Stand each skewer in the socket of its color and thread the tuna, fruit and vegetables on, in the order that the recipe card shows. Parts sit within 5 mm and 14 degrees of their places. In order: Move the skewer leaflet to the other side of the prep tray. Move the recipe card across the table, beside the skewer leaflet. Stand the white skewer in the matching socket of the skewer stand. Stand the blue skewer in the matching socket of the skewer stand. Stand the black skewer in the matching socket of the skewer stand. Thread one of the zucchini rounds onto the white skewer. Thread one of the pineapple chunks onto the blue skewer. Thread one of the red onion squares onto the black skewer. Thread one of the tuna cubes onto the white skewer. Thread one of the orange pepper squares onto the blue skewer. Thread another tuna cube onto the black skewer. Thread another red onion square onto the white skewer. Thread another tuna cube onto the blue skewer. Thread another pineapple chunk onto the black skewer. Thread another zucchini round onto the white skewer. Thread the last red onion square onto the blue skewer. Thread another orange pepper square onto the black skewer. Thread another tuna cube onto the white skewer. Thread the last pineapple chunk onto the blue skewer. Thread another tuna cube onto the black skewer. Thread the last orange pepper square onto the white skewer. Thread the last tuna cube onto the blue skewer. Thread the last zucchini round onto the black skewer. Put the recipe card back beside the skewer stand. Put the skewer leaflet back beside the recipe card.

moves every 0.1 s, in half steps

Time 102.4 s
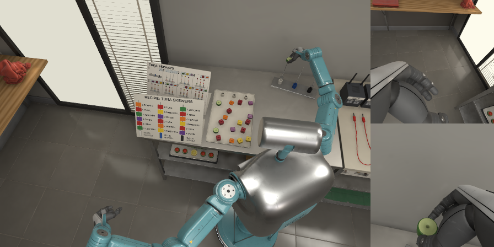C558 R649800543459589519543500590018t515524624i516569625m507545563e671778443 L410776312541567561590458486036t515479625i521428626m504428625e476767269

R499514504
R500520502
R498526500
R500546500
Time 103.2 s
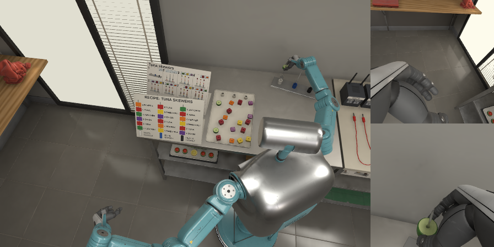C558 R649817544459589519543500590018t515524624i516569625m507545563e671786441 L410776312541567561590458486036t515479625i521428626m504428625e476767269

R502578500
R500578500
R500574500
R500550498
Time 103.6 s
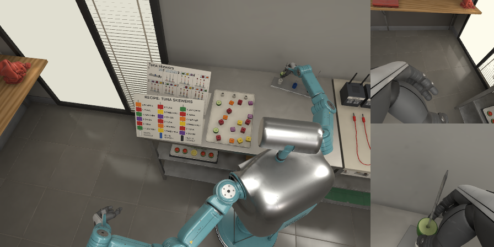C558 R649835544459589519543500590018t515524624i516569625m507545563e668792440 L410776312541567561590458486036t515479625i521428626m504428625e476767269

R500524500
hold
hold
R500500500
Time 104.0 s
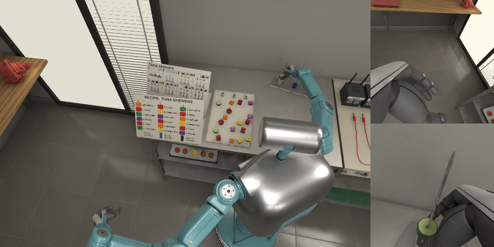C558 R649838544459589520543500590018t515524624i516569625m507545563e667793440 L410776312541567561590458486036t515479625i521428626m504428625e476767269

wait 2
Rt501506499i501494499
R500498500t501500500i500499500
R500496500t500499500i500501500
R500494500t500499500i500502500
R500482500t500498500i500502500e510488500
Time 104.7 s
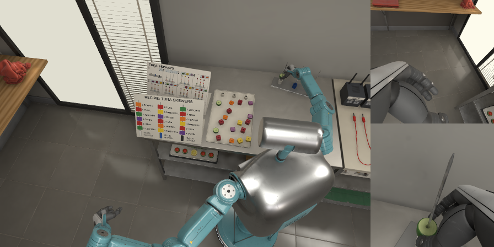C558 R649838544460589520543500590020t516522624i516570625m507545563e667792440 L410776312541567561590458486036t515479625i521428626m504428625e476767269

R500464500t500497500i500502500
R500434500t500494500i500506500m500499504
R500408500m500498507
R500392500m500498507
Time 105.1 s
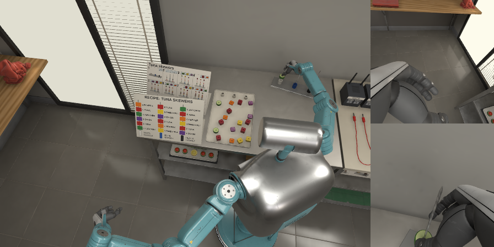C558 R649825544460589520543500590028t516517624i516576626m507543567e671788440 L410776312541567561590458486036t515479625i521428626m504428625e476767269

R500388500m500500506
R497388496m500501505
R490398490t500502500i500499500
R470430467500498498500t500501500
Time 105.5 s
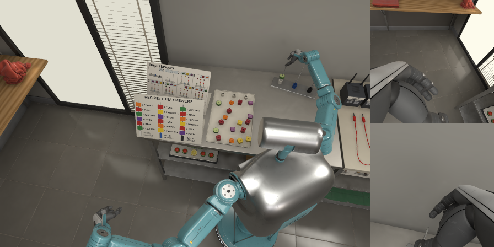C558 R648802543460589520543500590029t516516624i516577626m507543574e672780442 L410776312541567561590458486036t515479625i521428626m504428625e476767269

R449464440500496498500
R435492422497496496500e540506473
R428506417497496496500e536504473
R426518416497494496500
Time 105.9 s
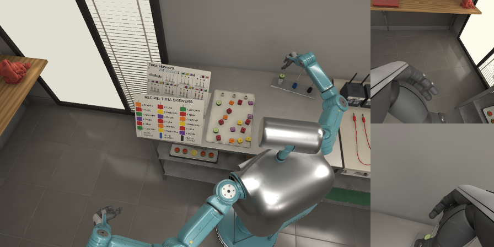C558 R636798528462590519542499591028t516517624i516577626m507544574e679780437 L410776312541567561590458486036t515479625i521428626m504428625e476766269

R426530418495494497500
R429542419495494497500
R431550421
R433554422497496496500
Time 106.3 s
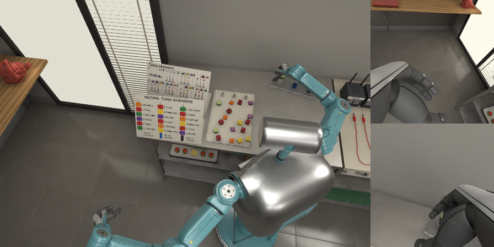C558 R621805511463592516539499592028t516517624i516577626m507544574e682784434 L410776312541567561590458486036t515479625i521428626m504428625e476766269

R433556422497494496500
R431556423497494496500
R432556425495496497500
R434556424497496496500e472536505
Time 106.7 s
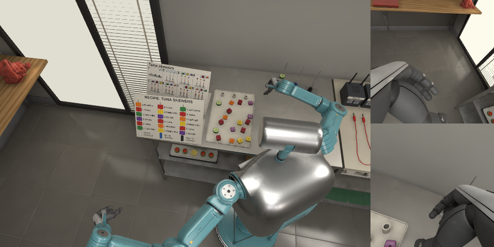C558 R607817495465593514535499593028t516517624i516577626m507544574e679791433 L410776312541567561590458486036t515479625i521428626m504428625e476766269

R434556424497494496500
R434554424497494496500
R433554423497496496500
R433556422497496496500
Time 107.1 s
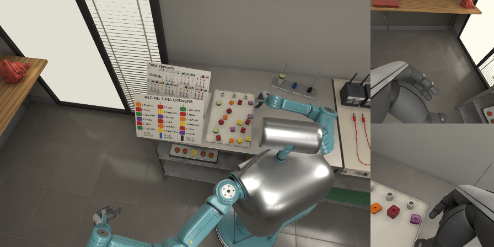C558 R593829479467594512532499595028t516517624i516577626m507544574e670800434 L410776312541567561590458486036t515479625i521428626m504428625e476767269

R434554424497496496500
R436554426497496496500e442544492
R441550431499496496500e444540492
R454536449499496496500
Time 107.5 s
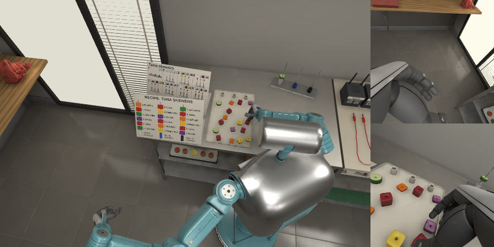C558 R580840463470595510530499596028t516517624i516577626m507544574e658810432 L410776312541567561590458486036t515479625i521428626m504428625e476767269

R472524466
R487512484
hold
hold
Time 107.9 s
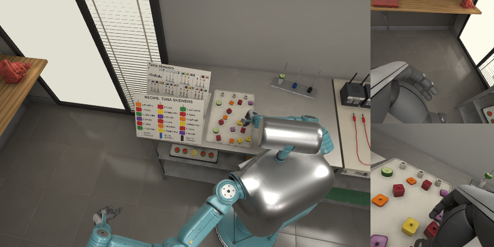C558 R576843459470595509529500596028t516517624i516577626m507544574e654813431 L410776312541567561590458486036t515479625i521428626m504428625e476767269

hold
R484508513
R470518526498502500500
R468522526
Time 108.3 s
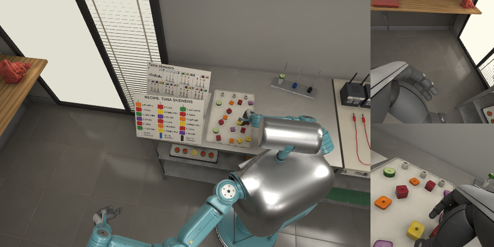C558 R572845462471595508529501596028t516517624i516577626m507544574e651814431 L410776312541567561590458486036t515479625i521428626m504428625e476767269

R477522520
R488530510
R496536503t499502500i499497500
R500534500t499508500i499492500
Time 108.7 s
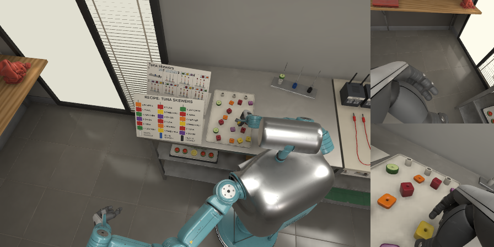C558 R570851464471595508529501596027t516517624i515576626m507544574e649816430 L410776312541567561590458486036t515479625i521428626m504428625e476767269

R500526500t500512500i500488500
R500514500i500494500
Rt500503500i500494500
Ri501495499
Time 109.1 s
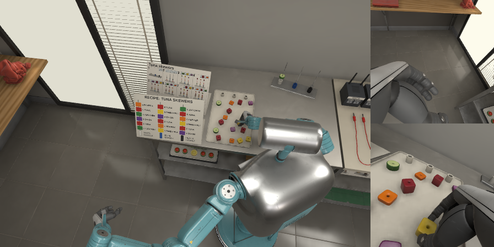C558 R570854464470595509529501596015t515526625i515568626m507544574e649817429 L410776312541567561590458486036t515479625i521428626m504428625e476767269

R500502500t500505498i501490497m500500498
Rt501511497i502487496m500500497
Rt501513497m500500497
Rm500500497
R500492500m500500497e501492506
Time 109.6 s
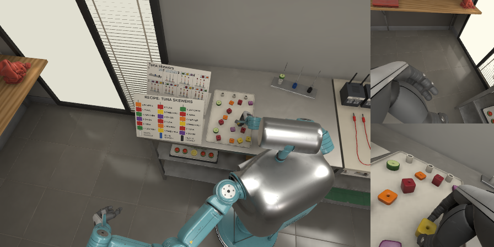C558 R570854464470595508529501596014t515526624i515565625m507544571e649817429 L410776312541567561590458486036t515479625i521428626m504428625e476767269

R500478500m500500497e500488510
R505458507m500500497
R517440517
R535432534500502500500m500500497
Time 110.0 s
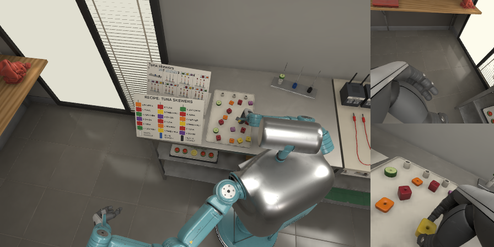C558 R571846465470595509529501596014t515526624i515565625m507544567e650814432 L410776312541567561590458486036t515479625i521428626m504428625e476767269

R552436554
R563440568500504500500m500500497e553454521
R568440571e554450519
R570440571500504500500e551450513
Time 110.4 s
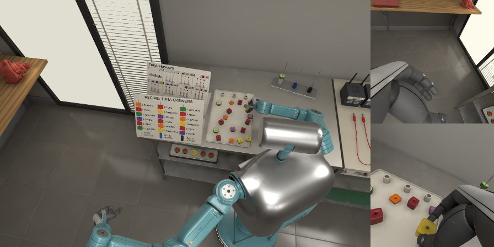C558 R583833478470595509532500595014t515526624i515565625m507544564e660805436 L410776312541567562590458486036t515479625i521428626m504428625e476767269

R568440571500504500500m500501499e546452510
R568440571
R567440569500504500500
R570440571
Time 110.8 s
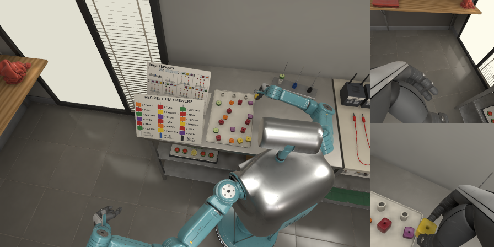C558 R598821493471595510534501594014t515526624i515565625m507545563e669795438 L410776312541567561590458486036t515479625i521428626m504428625e476767269

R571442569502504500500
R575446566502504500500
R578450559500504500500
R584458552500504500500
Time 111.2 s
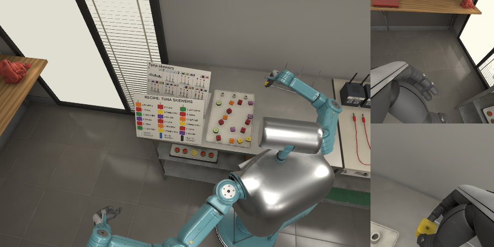C558 R613809507471595511536501593014t515526624i515565625m507545563e675787438 L410776312541567561590458486036t515479625i521428626m504428625e476767269

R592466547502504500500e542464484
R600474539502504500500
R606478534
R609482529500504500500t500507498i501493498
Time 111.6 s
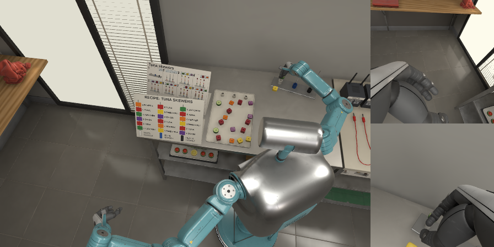C558 R631804515471595512538500592002t516534622i517557623m507545563e684780434 L410776312541567561590458486036t515479625i521428626m504428625e476767269

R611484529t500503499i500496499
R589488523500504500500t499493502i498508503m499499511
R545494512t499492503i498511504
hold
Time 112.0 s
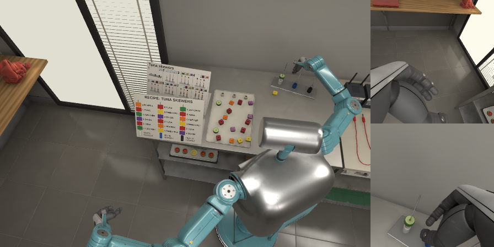C558 R652801520471595512541501591004t515533623i516561625m506543571e689776430 L411776312541567561590458486036t515479625i521428626m504428625e476767269

R498500500m500500502
Rm500500501
hold
R498508500t500495500i500505500
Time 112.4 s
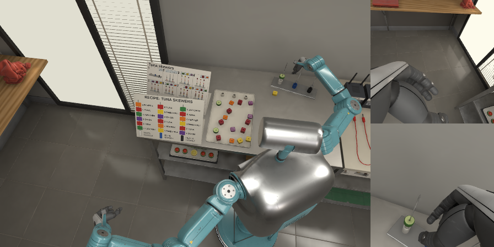C558 R651801520472595512541500591009t515530624i515564626m506543574e689776430 L410776312541567561590458486036t515479625i521428626m504428625e476767269

R496520499500498502500t500489500i500511500
R491542495501498504500t500488500i500511500
R488564492503498508500
R486582490503496508500
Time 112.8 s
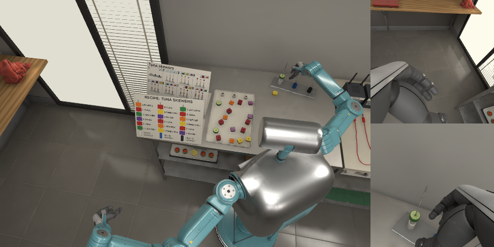C558 R649811519468594513539501592027t515518624i515575626m506543574e691778428 L410776312541567561590458486036t515479625i521428626m504428625e476767269

R482592489504496509500
R480596489504496509500
R482598489506496509500
R484592491506496509500
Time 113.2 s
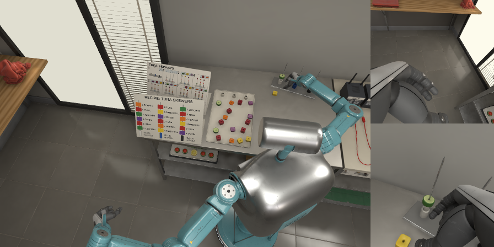C558 R645831517462591515536500593028t515517624i515576626m506543574e692782424 L410776312541567561590458486036t515479625i521428626m504428625e476767269

R484586491504496509500
R487566494
R491546495503498504500
R495522497
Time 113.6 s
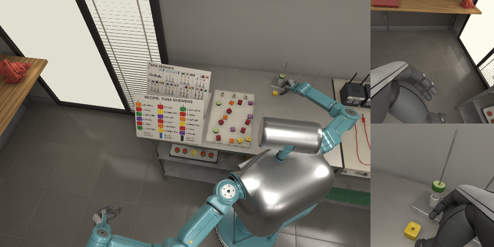C558 R643844516458589516534500594028t515517624i515576626m506543574e691788423 L410776312541567561590458486036t515479625i521428626m504428625e476767269

hold
R500500500
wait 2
R484514515498498500500
R471528530498494500500
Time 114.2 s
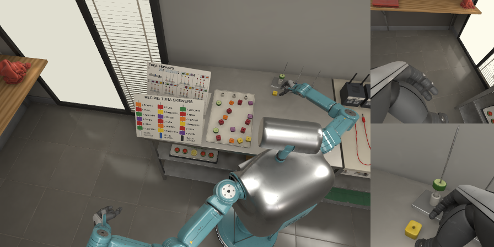C558 R642845517457589515534500594028t515517624i515576626m506543574e690790423 L410776312541567561590458486036t515479625i521428626m504428625e476767269

R469536530
R480536522
R490532510
R496530503t500504500i500496500
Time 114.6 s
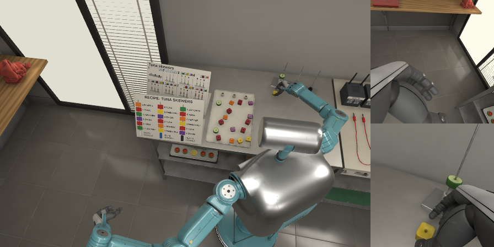C558 R637851521457589514531501595028t515517624i515576626m506543574e682797427 L410776312541567561590458486036t515479625i521428626m504428625e476767269

R500526500t500509500i500490500
R500520500t500503500i500496500
R500510500t500506499i500494498m500500499
Rt500501500i500496499m500500501
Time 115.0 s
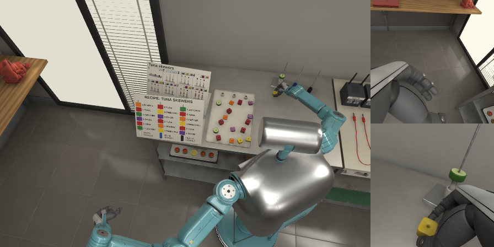C558 R636856521457589514532500595018t515523624i515569625m506543574e681799427 L410776312541567561590458486036t515479625i521428626m504428625e476767269

Rt500504500i500495500
Rt500501500i500500501
Rt501505499i501496499m500500498
Rt501510498i501491497m500500497
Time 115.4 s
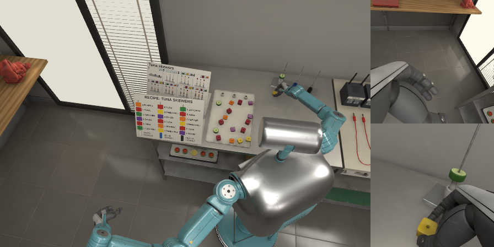C558 R636856521457589514532500595016t515524624i515567626m506543575e681799427 L410776312541567561590458486036t515479625i521428626m504428625e476767269

Rt501510498i501490497m500500497
R500494500t501512497i501489497m500500497e505490503
R500480500t501512497m500500497
R504458501m500500497
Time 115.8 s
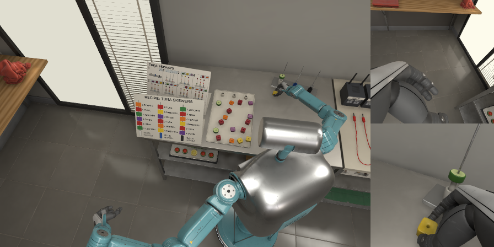C558 R637855521457589514532500595013t515526624i515566625m506544570e682797427 L410776312541567561590458486036t515479625i521428626m504428625e476767269

R506436501m500500497
R517418503500502500500
R529406503500504500500m500500497
R537400504500504500500
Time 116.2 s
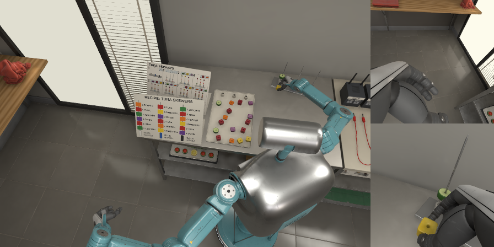C558 R640839522457589515533500594013t515526624i515566625m506544567e687790427 L410776312541567561590458486036t515479625i521428626m504428625e476767269

R541398505500504500500m500500497
R541400505500504500500
R540400505500506500500
R541400505m500501499
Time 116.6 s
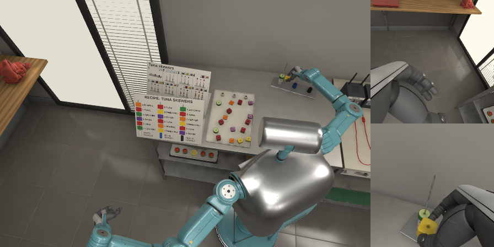C558 R649818523458589517537500593013t515526624i515566625m506544564e692780426 L410776312541567561590458486036t515479625i521428626m504428625e476767269

R544402506500504500500
R552416507500506500500
R565438509500506500500
R579460510500504500500
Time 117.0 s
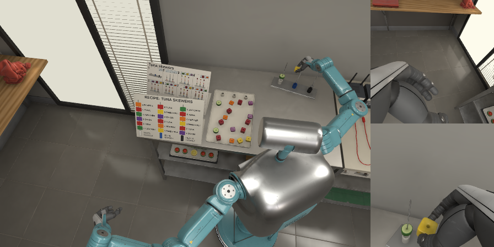C558 R660800525459589519540500591014t515526624i515566625m506545563e694773425 L410776312541567561590458486036t515479625i521428626m504428625e476767269

R587482511500504500500
R579494510500504500500
R556500508500504500500
R532500507
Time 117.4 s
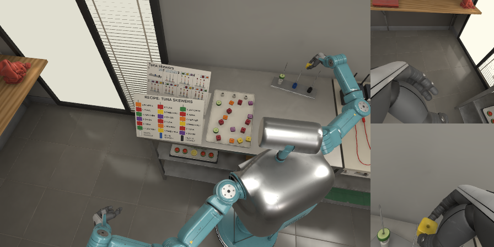C558 R676798527459589519543500590014t515526624i515566625m506545563e695771424 L410776312541567561590458486036t515479625i521428626m504428625e476767269

R513500502
hold
hold
hold
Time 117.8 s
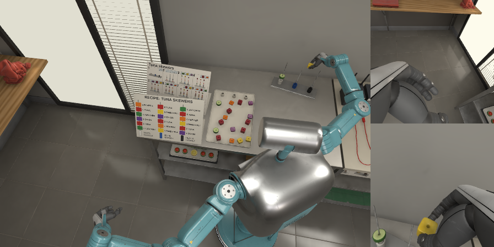C558 R677798527459589520543500590014t515526624i515566625m506545563e695771424 L410776312541567561590458486036t515479625i521428626m504428625e476767269

R485504517
R471506530
R467508532
R476508523
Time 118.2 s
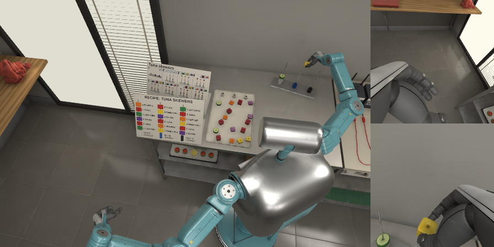C558 R673799531459589520543500590014t515526624i515566625m506545563e690775429 L410776312541567561590458486036t515479625i521428626m504428625e476767269

R488512512
R497516505
R500520500t500511497i502489497m500501499
R500526500
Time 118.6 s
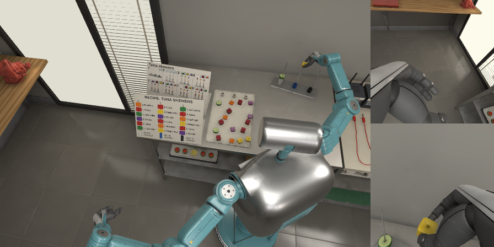C558 R671802533459589520543500590014t515526624i515566625m506545563e688777431 L410776312541567561590458486036t515479625i521428626m504428625e476767269

R500544500
R500566500e505512493
R500578500
R502578500
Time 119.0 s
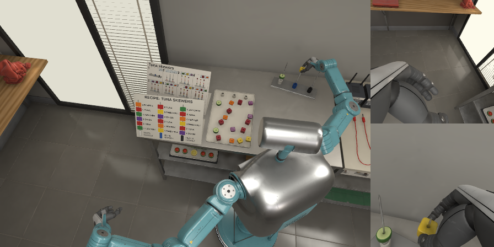C558 R671814533459589520543500590014t515526624i516566625m506545562e689779429 L410776312541567561590458486036t515479625i521428626m504428625e476767269

R500580500
R500578500
R498578500
R500574500
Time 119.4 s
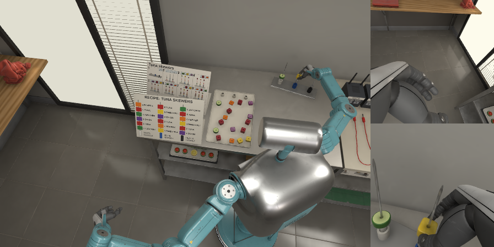C558 R671828533459589520543500590014t515526624i516566625m506545562e687785429 L410776312541567561590458486036t515479625i521428626m504428625e476767269

R500552500
R500524500
hold
hold
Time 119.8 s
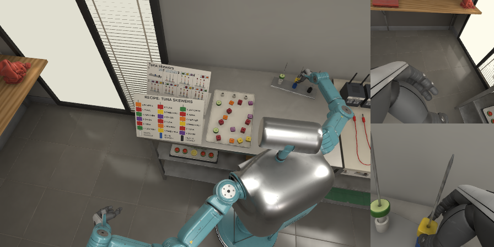C558 R671838533459589520543500590014t515526624i516566625m506545562e685788429 L410776312541567561590458486036t515479625i521428626m504428625e476767269

hold
Rt501505499i501494499
R500498500t500499500i500499500
R500496500i500501500
R500494500t500499500i500502500
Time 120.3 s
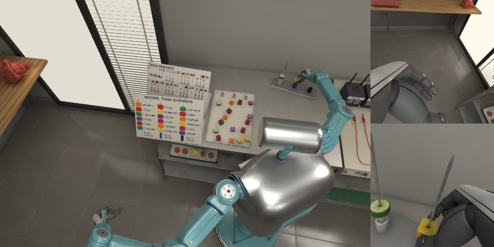C558 R671837533459589520543500590017t514524624i516567625m506545562e685788429 L410776312541567561590458486036t515479625i521428626m504428625e476767269

R500484500t500499500i500502500
R500468500t500497500i500502500
R500440500t501495500i500505500m500499504
R500414500m500499506
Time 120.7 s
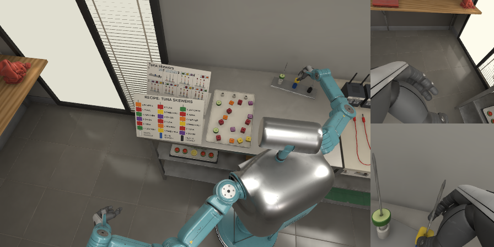C558 R671830533459589520543500590021t515522624i516570625m506545563e687786429 L410776312541567561590458486036t515479625i521428626m504428625e476767269

R502398500i499504500m500500506
R500392500m500500506
R498392498498498500500m500499505
R493400495t500498500i500502500m500499504
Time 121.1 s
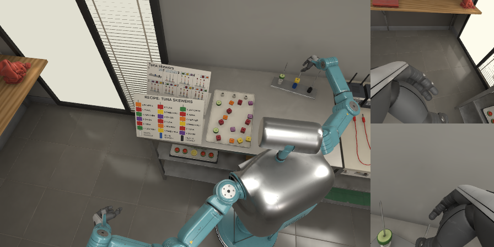C558 R671806533459589519543500590025t515519624i515574625m506544572e688778430 L410776312541567561590458486036t515479625i521428626m504428625e476767269

R471434485500494500500i500502500m500499503
R442474474500490500500e516486485
R421508465500488500500
R411526459500486500500
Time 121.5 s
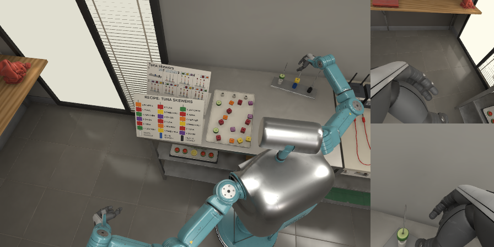C558 R658801527458589517537500593027t515518624i515576625m506543574e691775428 L410776312541567561590458486036t515479625i521428626m504428625e476767269

R409540459500486502500
R412548461500486502500
R414556463500484500500
R418560462498484500500
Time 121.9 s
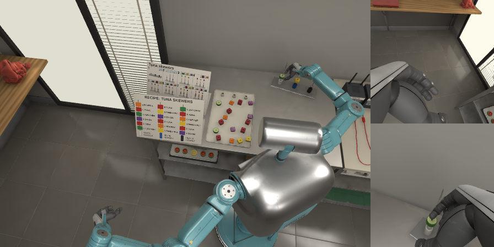C558 R642810519457589513528499596027t515518624i515576625m506543574e692778426 L410776312541567561590458486036t515479625i521428626m504428625e476767269

R420564461498484500500
R418564464500484502500
R420564463500486502500
R420564463500486500500
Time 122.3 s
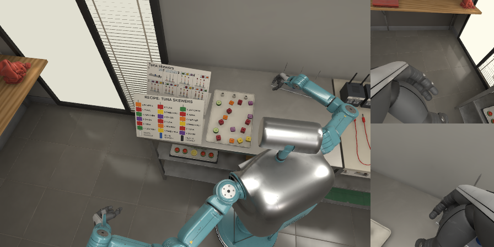C558 R623825510455589508516500599027t515518624i515576625m506543574e689785427 L410776312541567561590458486036t515479625i521428626m504428625e476767269

R420566463500486500500
R418564464500484500500
R423562465498486500500
R430556470500488500500
